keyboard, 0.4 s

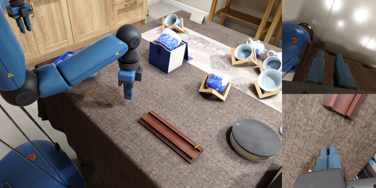R -22 538 600, 0 100 -1, -18 -1 -98, 5. L -552 526 1048, 0 100 0, 57 0 82, 22. Base. Camera 1383, 3 66 75, 100 -4 0

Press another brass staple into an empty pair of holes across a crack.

R> a68 w74 e19 x5
